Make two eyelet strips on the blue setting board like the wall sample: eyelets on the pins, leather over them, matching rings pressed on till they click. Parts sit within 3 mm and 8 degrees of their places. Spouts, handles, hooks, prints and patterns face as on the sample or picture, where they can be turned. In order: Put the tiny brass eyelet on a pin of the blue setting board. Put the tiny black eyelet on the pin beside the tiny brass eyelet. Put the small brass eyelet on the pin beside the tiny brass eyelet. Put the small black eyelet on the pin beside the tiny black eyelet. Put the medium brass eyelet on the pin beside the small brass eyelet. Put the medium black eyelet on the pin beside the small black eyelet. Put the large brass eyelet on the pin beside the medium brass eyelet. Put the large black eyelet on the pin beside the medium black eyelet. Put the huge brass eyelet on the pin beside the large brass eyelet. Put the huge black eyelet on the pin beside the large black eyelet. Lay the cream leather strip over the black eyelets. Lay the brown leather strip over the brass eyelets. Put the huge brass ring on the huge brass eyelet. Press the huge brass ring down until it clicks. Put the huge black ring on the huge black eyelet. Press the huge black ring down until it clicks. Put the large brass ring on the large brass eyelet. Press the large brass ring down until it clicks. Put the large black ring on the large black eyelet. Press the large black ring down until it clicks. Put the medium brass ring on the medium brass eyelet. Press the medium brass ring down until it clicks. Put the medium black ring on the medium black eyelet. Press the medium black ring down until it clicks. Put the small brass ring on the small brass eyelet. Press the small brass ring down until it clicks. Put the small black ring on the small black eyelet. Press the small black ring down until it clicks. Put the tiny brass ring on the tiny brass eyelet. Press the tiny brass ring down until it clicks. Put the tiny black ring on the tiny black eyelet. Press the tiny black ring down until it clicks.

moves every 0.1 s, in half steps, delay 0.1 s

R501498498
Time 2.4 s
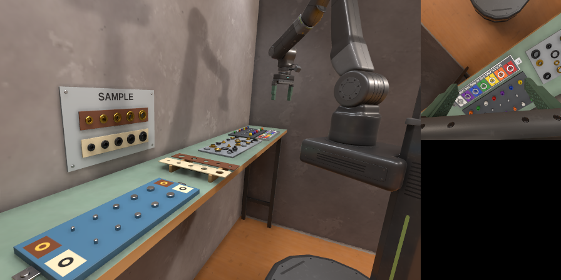C512 R597508546500600500414500449110e612393474

B498503500
B492512500
B483525500
R496498493 B475536500
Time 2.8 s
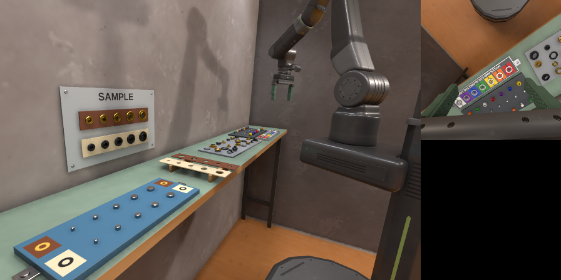C512 R596508544500600500414500449110e611393472

B470544500
B467549500
B466550500
B467548500
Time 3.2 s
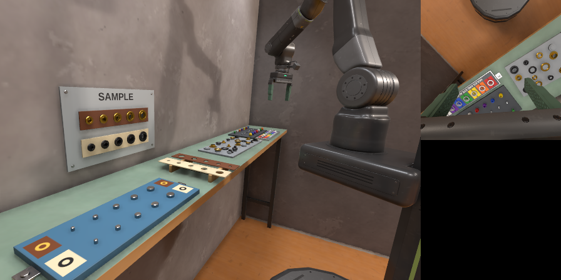C512 R586508522500600500414500449110e602393453

B470542500
B476534500
B484524500
B492512500
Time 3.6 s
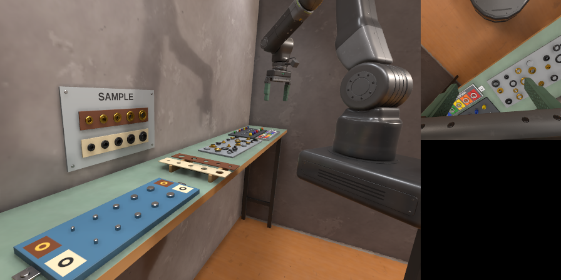C512 R577508502500600500414500449110e593393432

hold
hold
hold
hold
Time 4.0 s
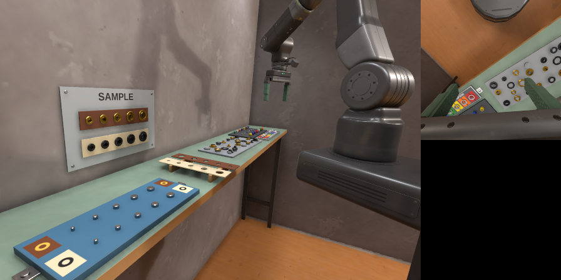C512 R577508501500600500414500449110e591393429

hold
hold
hold
R490506494500498500460
R477516490500494500460
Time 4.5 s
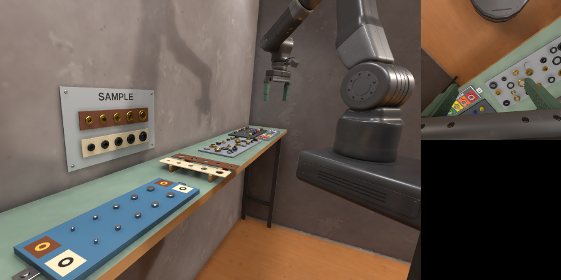C512 R576508501500600500414500449110e591393429

R457532485500486500460
R437544480500478500500
R419556474500474500500
R407564469501472502460
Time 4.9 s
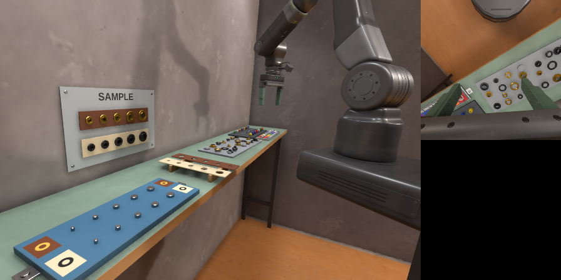C512 R568515498500600500420500441089e586395431

R402568468501472502460
R402568468501472502471
R404568468500472500500
R409564469500472500500
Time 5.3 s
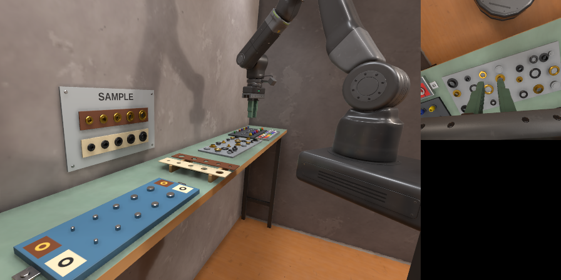C512 R547529492500600500434500425020e572401436

R420556474501472502500
R437544480501476502500
R457528485501482502500
R473516491501490502500
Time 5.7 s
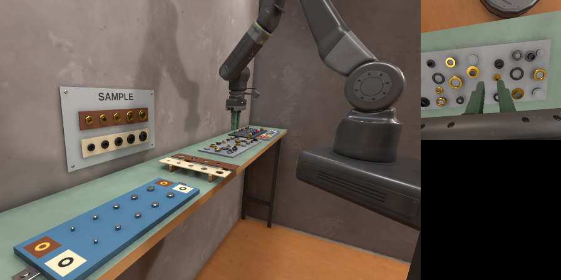C512 R530541486501600500450500414020e558409438

R488506495
hold
hold
hold
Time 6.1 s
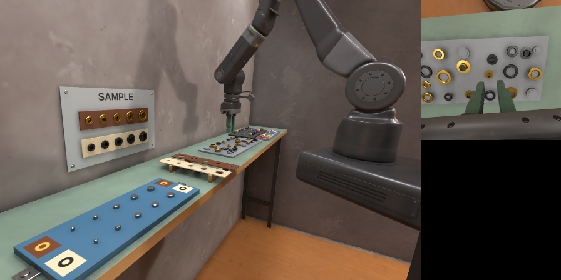C512 R526544485500600500454500411020e555411438

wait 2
R504498499
hold
R504498499
hold
R502498499
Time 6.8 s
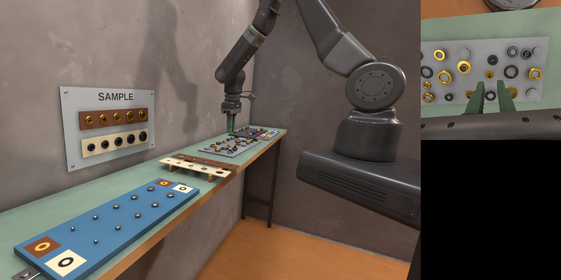C512 R526544485500600500453500411020e555410438

hold
R501504502
R499514502
R499528504
R499538504
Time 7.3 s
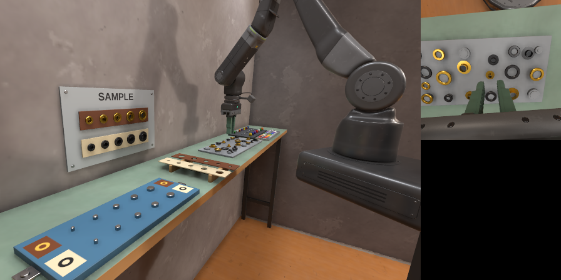C512 R526546486500600500454500411020e554411439

R499544504
R501542502
R500536500
R501528498
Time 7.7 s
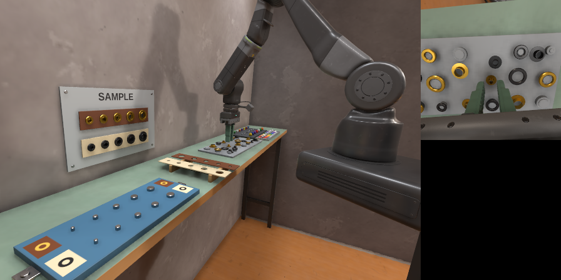C512 R526555487500600500453500411020e550417444

R502518499
R502510499
R502504499
hold
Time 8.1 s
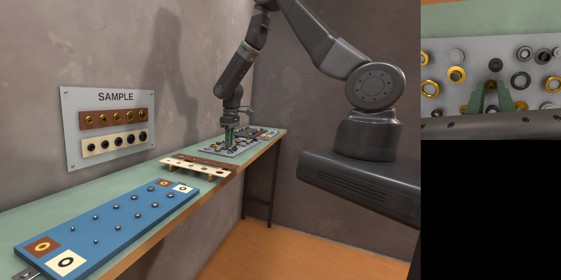C512 R525559487500600500453500411020e548420445

hold
hold
R500498500500500500480
hold
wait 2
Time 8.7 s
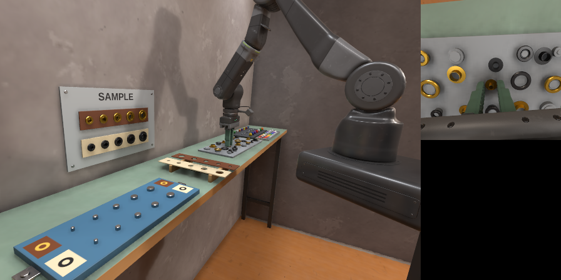C512 R525559487500600500454500411020e548420446

hold
hold
hold
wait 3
R501490498
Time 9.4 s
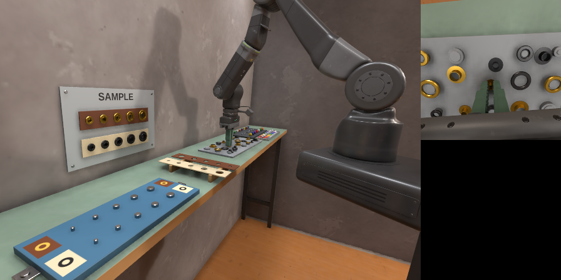C512 R525559487500600500454500411008e548420446

R501474498
R493460481
R481454451
R464460421
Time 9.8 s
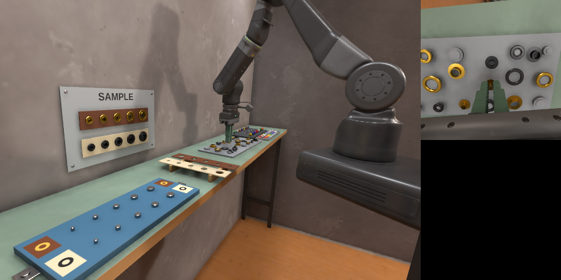C512 R524553484500600500453500412008e549417443

R452478397
R446494384
R443500381
R443500381
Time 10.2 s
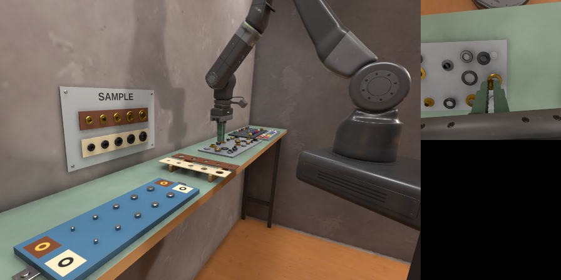C512 R513549462500600501453501411008e546412428

R445498380
R445498380
R445498380
R443500381
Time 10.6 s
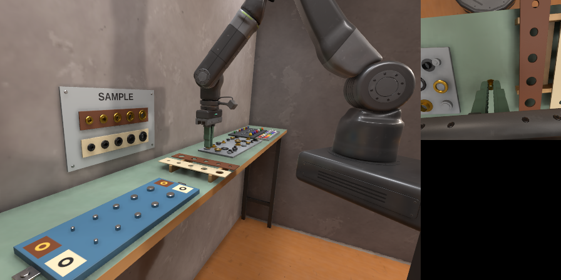C512 R501549436501600501453501411008e540411412

R443498381
R443498381
R443500381
R443500381
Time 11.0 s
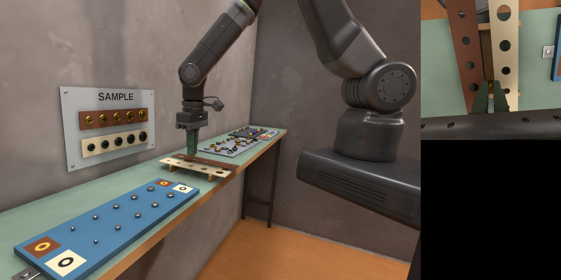C512 R489549411500600501453501411008e536412396

R444498383
R445498382
R445500382
R443500381
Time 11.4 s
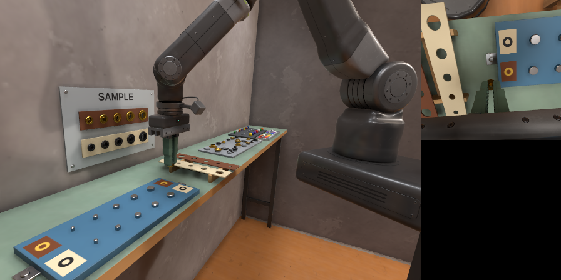C512 R476549385500600501453501412008e533416381

R444500383
R444500383
R444498383
R444498383
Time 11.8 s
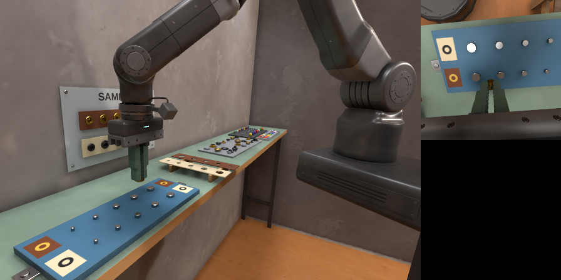C512 R464550359500600501453501412008e529424367

R444500385
R451504393
R457510408
R470516436
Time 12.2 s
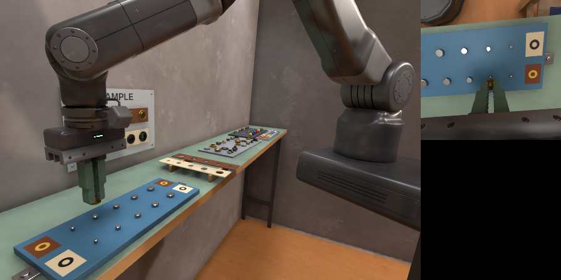C512 R452550335500600501453501411008e525435354

R485524469
R495520491
R500510500
hold
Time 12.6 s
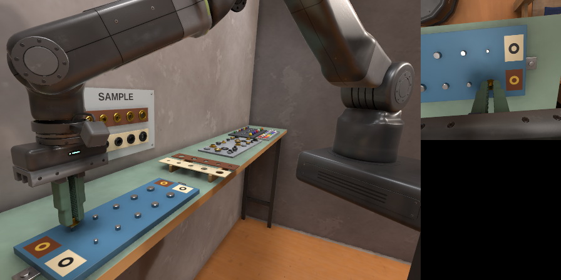C512 R449555329500600500453500411008e523443349

hold
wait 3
R499498504
hold
hold
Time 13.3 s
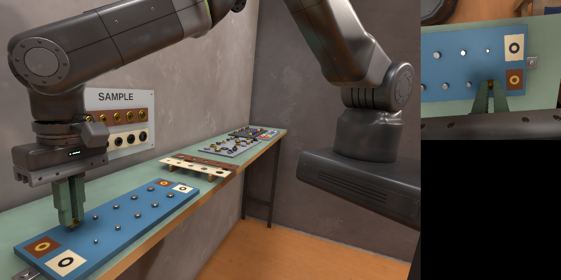C512 R449555329500600500453500411008e523443349

hold
R502506501
R500512500
R500514500
R501512502
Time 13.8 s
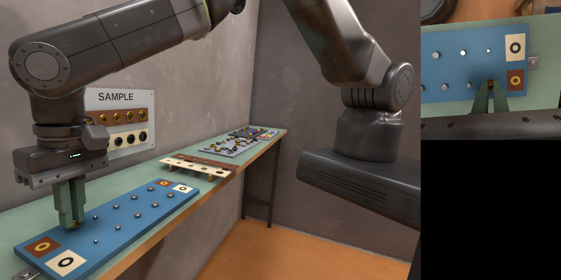C512 R449556329500600500453500411008e522444349

R502510501
R501506502
hold
hold
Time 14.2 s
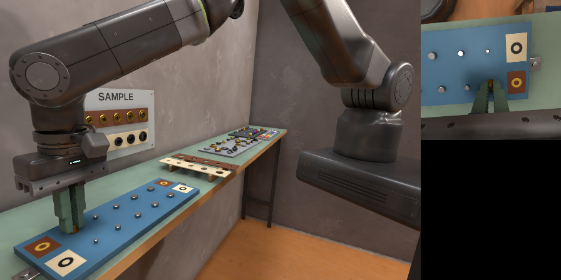C512 R449558329500600500454500411008e522445349

R501502502500500500513
hold
hold
hold
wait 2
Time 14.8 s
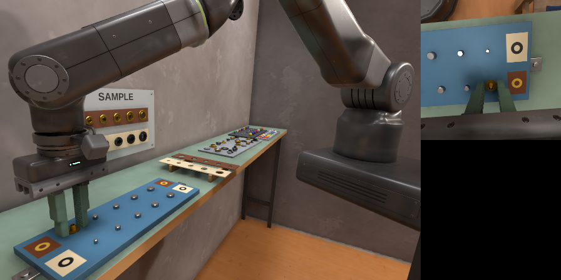C512 R449559329500600500453500411021e521446349

R502488501
R502474501
R513462517
R529458546
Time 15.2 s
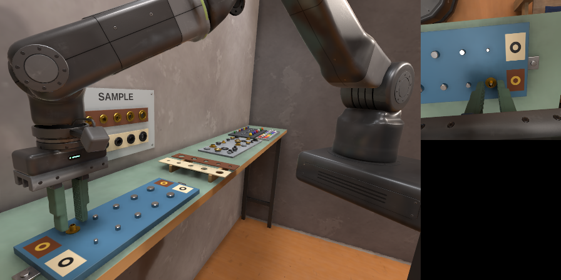C512 R449555329500600500454500411021e522444349

R544464577
R558480598
R565494611
R568498612
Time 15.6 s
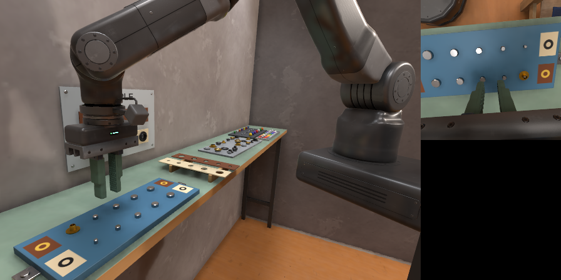C512 R459550346500600500454500411021e527431357

R566498613
R566498613
R568498612
R568498612
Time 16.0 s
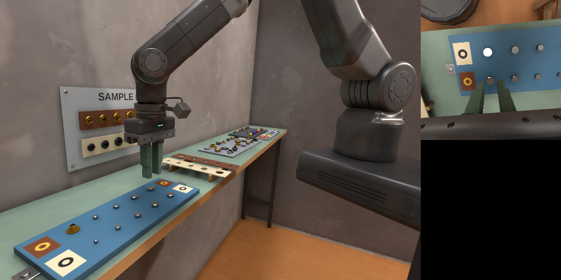C512 R473549371500600500454500411021e532420370

R568498612
R565500611
R565500611
R568498612
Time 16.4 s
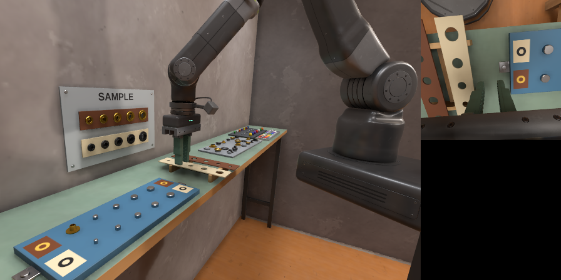C512 R487549395500600500454500411021e536413383

R568498612
R567498610
R565498611
R566498613
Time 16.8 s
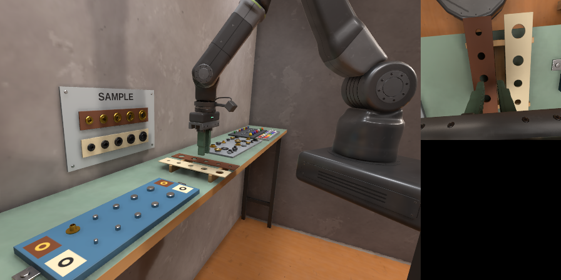C512 R501549419500600500454500411021e540409397

R566500613
R567500610
R567498610
R568498612
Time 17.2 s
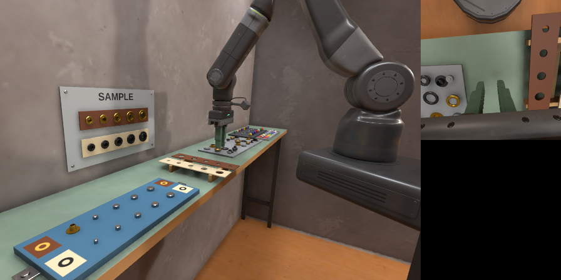C512 R515549443500600500454500411021e545408413

R566498613
R566500613
R566500613
R566498613
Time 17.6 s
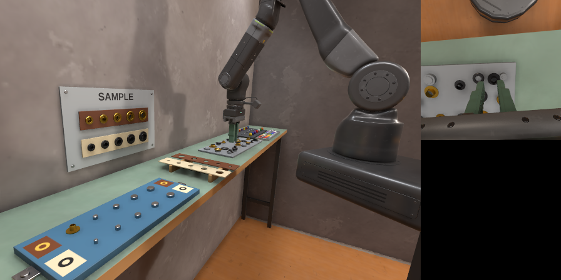C512 R529549467500600500454500411021e552408429

R566498613
R566498613
R565500611
R565498609
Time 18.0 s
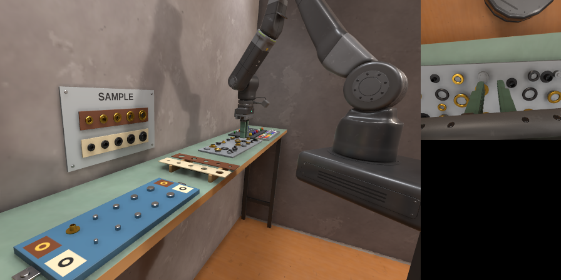C512 R543549491500600500454500411021e560411444

R558504600
R550510586
R535518561
R518524530
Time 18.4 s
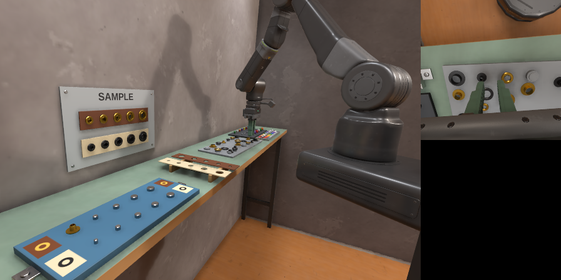C512 R555551511500600500454500411021e567416457

R506522509
hold
hold
hold
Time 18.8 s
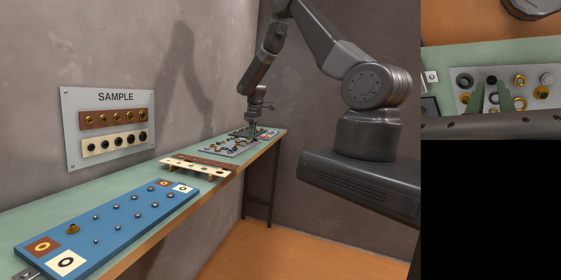C512 R556554514500600500454500411021e568420461

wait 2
R499500496
hold
R501498496
hold
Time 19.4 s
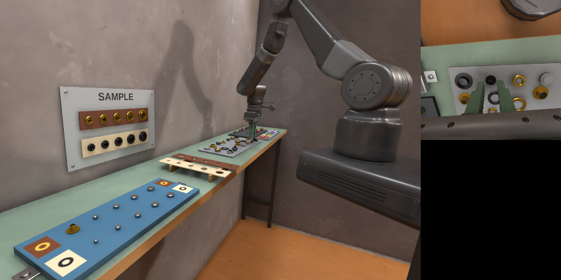C512 R556555513500600500454500411021e567420461

hold
R500506500
R500514500
R502518499
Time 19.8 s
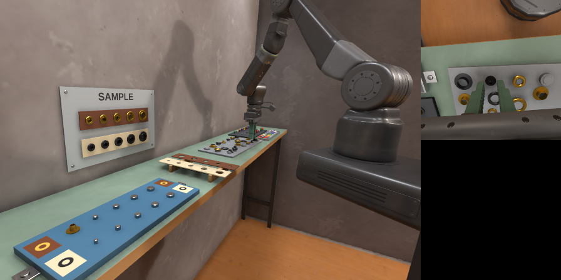C512 R556555513500600500454500411021e567420461

R501516498
R501512498
R499508498
hold
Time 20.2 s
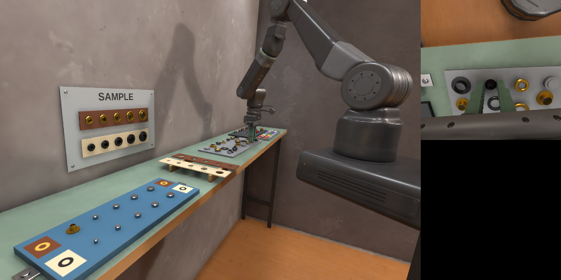C512 R556559513500600500454500411021e566422463

hold
hold
R502498499500500500479
hold
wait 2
